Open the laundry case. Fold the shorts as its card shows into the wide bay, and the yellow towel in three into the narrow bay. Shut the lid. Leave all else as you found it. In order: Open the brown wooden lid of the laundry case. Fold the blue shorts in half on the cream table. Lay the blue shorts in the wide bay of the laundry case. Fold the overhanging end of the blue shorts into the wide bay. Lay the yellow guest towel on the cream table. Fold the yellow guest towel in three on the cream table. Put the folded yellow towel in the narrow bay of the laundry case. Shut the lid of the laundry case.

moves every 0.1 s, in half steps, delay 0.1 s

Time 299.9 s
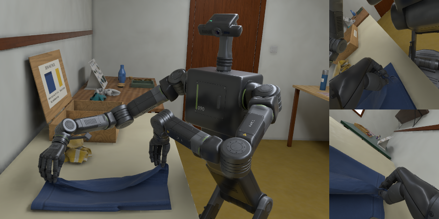C514 R408643536498592461493461408000t517534624i521549625m505547625r487547622l472549610e459608635 L509635563501600490508490401000t515458624i522445626m501447626r487453622l473451610e564596492

R499512508488494502500 L501538522494500499500e484508516
R501512510488494502500 L503540520492500499500
R501510508488494502500 L500538518492500501500
R501512508490494501500 L502536518494500501500
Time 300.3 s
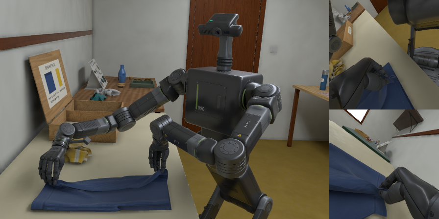C514 R408646537498589453497453412000t517534624i521549625m505547625r487547622l472549610e462611635 L509643567501599485507485401000t515458624i522445626m501447626r487453622l473451610e561598496

L502524512496500501500
R502500502496500501500 L503508504
hold
R502496500500500500500
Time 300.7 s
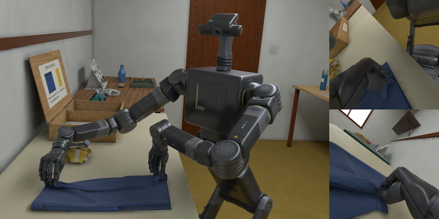C514 R408648538499586450499450414000t517534624i521549625m505547625r487547622l472549610e463612634 L509648569501598483507483402000t515458624i522445626m501447626r487453622l473451610e560599497

R502496500
hold
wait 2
R504496499 L504498497
hold
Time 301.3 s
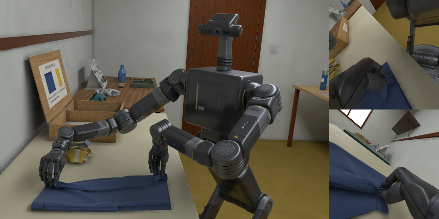C514 R408648538499587450499450413000t517534624i521549625m505547625r487547622l472549610e462612634 L509647569501599483507483402000t515458624i522445626m501447626r487453622l473451610e560599497

hold
R502496500
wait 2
R502498500
Rt503537481i497479489m500491494r500503500l500502500 Lt506463479i498521490m504511494r500498500l499498500
R502496502t501519492i499499498m499505498r499512501l498510501 L504498501t503484492i499506496m503501497r500489501l498489501
Rt499496499i500515501m498523502r499521501l499523501 L504498503t501511499i500489499m501487499r499479501l498481501
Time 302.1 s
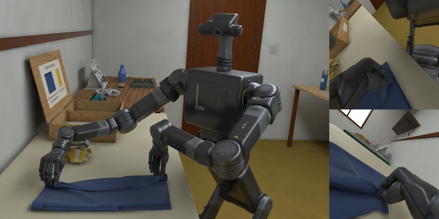C514 R408648538499587450499450413000t517535624i521550625m506548625r487548622l472550610e462612634 L509647569501599483507483402000t514458624i521445626m502446626r487452622l472450610e560599497

R503494504t498486501i499517500m499523501r499522500l501523500 L504498503t500521501i500484500m501483500r499478500l500481500
R503494504t498480502i499521499m499519499r501514499l502515499 L504498503t500524501i500483500m501483500r501485499l501489499
Rt499487501i500513499m500508498r501507499l502506498 L504498503t500515501i500490500m501491500l501493499
R503496504t500496500i500506499m499502499 L505498505t500505500i500497500l501495499
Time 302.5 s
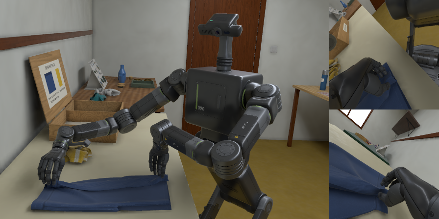C514 R408647539499587450499450413034t515522624i521570625m504572625r487571622l472573610e462612635 L510647569501599483507483402035t515478624i521428625m504428625r487429622l472430610e560599497

R503496504i501500500 L504498503i500501500m500501500
R503496504l500501500 L504498503t500499500m500501500
R503496504 L504498503l500499500
hold
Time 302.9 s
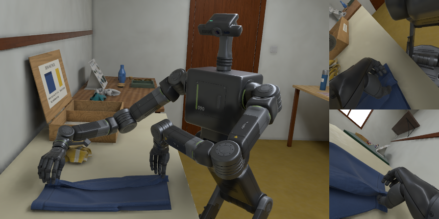C514 R408647539499587450499450413037t515521624i521573625m504573625r487573621l473575609e462612636 L510647570501599483507483402037t515479624i521427625m504428625r488427622l473426609e560600497

R502496502
hold
R502496500
hold
R503496504 L503498504
R501494522506500499500 L502496518
R500490544510500501500 L500494532
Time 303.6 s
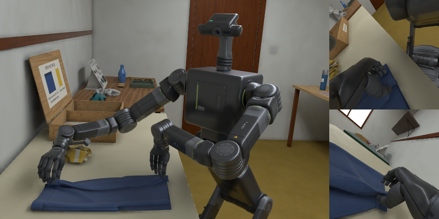C514 R408647540499587450499450413037t515521624i522573625m504573625r487573621l473575609e462611637 L510647571501599483507483402036t515479624i521428625m504428625r488427622l473425609e559600498

R498488557512500500500 L500494542
R500486557512500500500 L500492542
R503476540516504500500e486472546 L501488538
R509466525518508500500 L500482532502498500500
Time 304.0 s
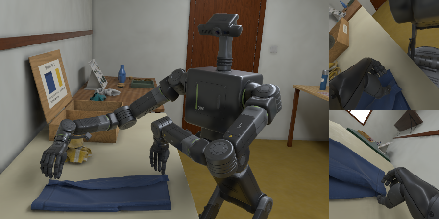C514 R407645552499591458498458409037t515521624i522573625m504573625r487573621l473575609e460608647 L510646579501598483507483402036t515479624i521428625m504428625r488427622l473425609e554600503

R512458516518510500500 L499472524506494501500
R512458516518510498500 L496464519510490501500
R514458516518508498500 L498462516510490503500
R519456520516508498500 L498462516510490503500
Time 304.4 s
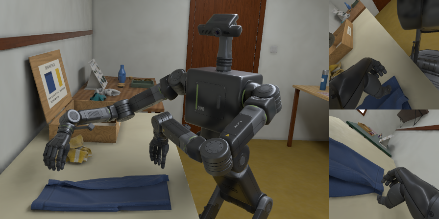C514 R408637556497595470492470405037t515521624i522573625m504573625r487573621l473575609e457601653 L509641584502599487512487402036t515479624i521428625m504428625r488427622l473425609e553600504

R523454523514510498500 L497460506506490501500
R528452527510510499500 L495460493504490501500
R530454528510510497500 L494460485504490501500
R530454528510510497500 L496460482504490501500
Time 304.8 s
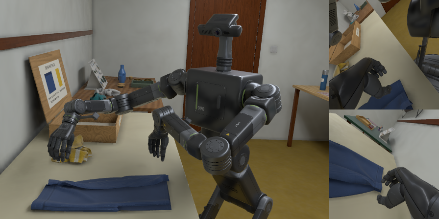C514 R413628561497598479485479403037t515521624i522573625m504573625r487573621l473575609e456595661 L507633585501600492519492402036t515479624i521428625m504428625r488427622l473425609e553598502

R530452526510508497500 L496460482504490499500
R530454526510508499500 L496460482502490502500
R530454526510510499500 L496462482502490502500
R530454528510510497500 L494460485504490501500
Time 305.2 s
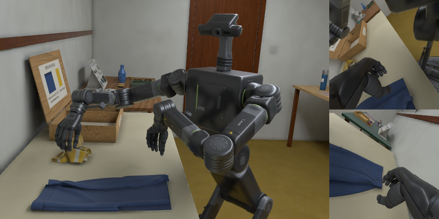C514 R419619567497599487478486403037t515521624i522573625m504573625r487573621l473575609e456588667 L506625581501600495526495404036t515479624i521428625m504428625r488427622l473425609e554595499

R528454527510508497500 L494460485504490499500
R528452527510508497500 L494460483502488502500
R530454526510510497500 L496462482502488502500
R530454528510510499500 L496460482504490501500
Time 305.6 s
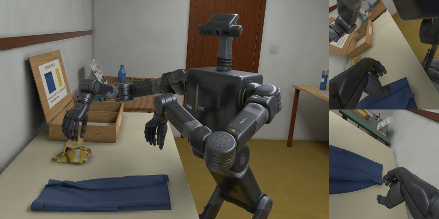C514 R424610573499600493471493404037t515521624i522573625m504573625r487573621l473575609e456583671 L504617578500600497534497406036t515479624i521428625m504428625r488427622l473425609e555592497

R530454528510510499500 L496460482504490501500
R528456525508508497500 L496464484502490500500
R518472516506506497500 L499476490502494500500
R509488505
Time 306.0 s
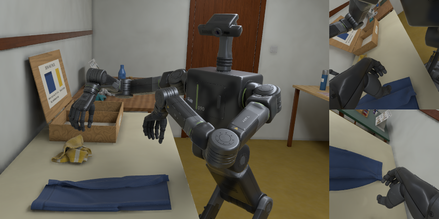C514 R429602579500600499465499406037t515521624i522573625m504573625r487573621l473575609e456578673 L503609575500600500540499409036t515479624i521428625m504428625r488427622l473425609e555589495

L502498500
hold
L502498500
hold
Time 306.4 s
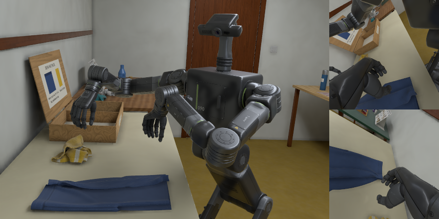C514 R430601579500600500464500407037t515521624i522573625m504573625r487573621l473575609e456578673 L503609575500600500541500409036t515479624i521428625m504428625r488427622l473425609e555589495

L499500496t500503500i500497500m500497500r500496500l500497500
L483512482504502503500t500505500i500495500m500495500r500495500l500495500
R502498500 L465524466509502505500
L456532456511502505500
L456532456513504504500
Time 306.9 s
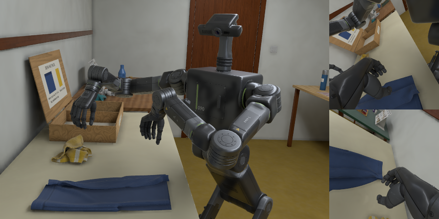C514 R430601579500600500464500407037t515521624i522573625m504573625r487573621l473575609e456578673 L498612571498600504540504408045t515483624i521423625m504423625r488423622l473421609e558592494

L456532456513504506500
L456532458511502507500
L456532458511502505500
L456530458511504505500
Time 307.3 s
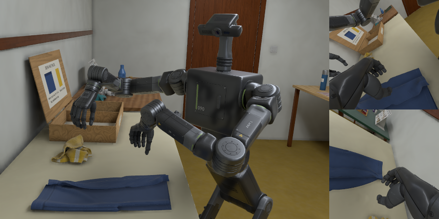C514 R430601579500600500464500407037t515521624i522573625m504573625r487573621l473575609e456578673 L488620562495599512537513408046t515484624i521423625m504423625r488423622l473420609e561597495

L456532458511504507500
L456532458511502507500
L456534460511502505500
L457536463509502505500
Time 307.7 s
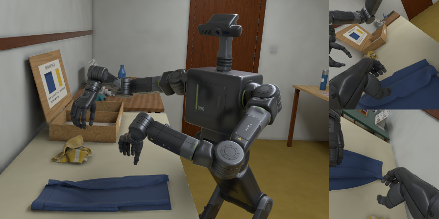C514 R430601579500600500464500407037t515521624i522573625m504573625r487573621l473575609e456578673 L478627553492597521535522409046t515484624i521423625m504423625r488423622l473420609e559601499

L458542475
L460550485e470500528
L460552491500500500500e466498533
L462554491e466500535
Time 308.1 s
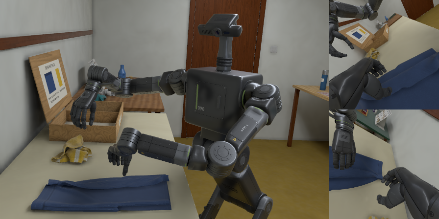C514 R430601579500600500464500407037t515521624i522573625m504573625r487573621l473575609e456578673 L469636548491597524533526409046t515484624i521423625m504423625r488423622l473420609e553601505

L477560493e476508533
L491560495e487514526
L500538498
hold
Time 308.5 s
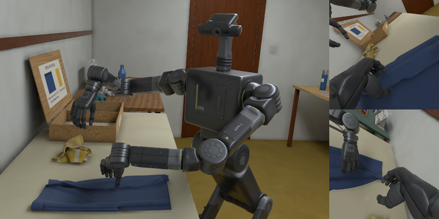C514 R430601579500600500464500407037t515521624i522573625m504573625r487573621l473575609e456578673 L464649547491597524533526409046t515484624i521423625m504423625r488423622l473420609e550604510

L502498500
hold
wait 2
L504502501
L504504501
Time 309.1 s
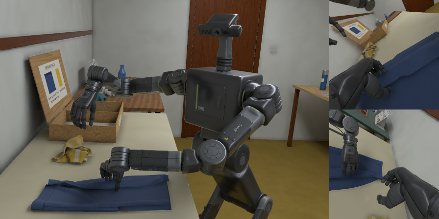C514 R430601579500600500464500407037t515521624i522573625m504573625r487573621l473575609e456578673 L464650547491597524533526409046t515484624i521423625m504423625r488423622l473420609e550604510

L504506501
L502504500
hold
L502496500
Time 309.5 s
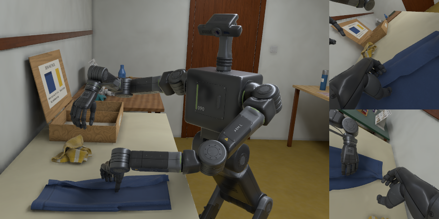C514 R430601579500600500464500407037t515521624i522573625m504573625r487573621l473575609e456578673 L464651547491597524534526409046t515484624i521423625m504423625r488423622l473420609e550604511

hold
hold
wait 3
L502500502t500494500i500504500m500504500r500504500l500505500
L503500504m500505500r500505500
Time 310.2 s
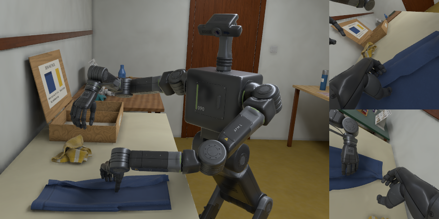C514 R430601579500600500464500407037t515521624i522573625m504573625r487573621l473575609e456578673 L464650547491597524534526409046t515484624i521423625m504423625r488423622l473420609e550604511

L503500506t500494500i500504500m500505500r500505500l500505500
L501500506t500495500i500504500m500505500r500505500l500505500
L501500504i500504500m500505500r500505500l500505500
L501500504t500496500i500504500m500505500r500505500l500505500
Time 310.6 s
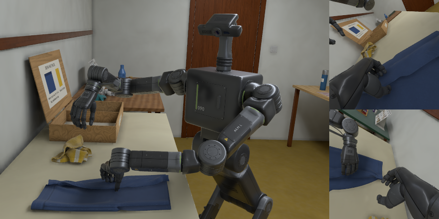C514 R430601579500600500464500407037t515521624i522573625m504573625r487573621l473575609e456578673 L464651548491597524534526409034t515478624i521428625m504429625r488429622l473427609e550604511

L501500504t500495500i500504500m500505500r500505500l500505500
L501500506t500495500i500504500m500505500r500505500l500505500
L501502506t500495500i500504500m500505500r500505500l500505500
Lt500494500i500504500m500505500r500505500l500505500e496496501
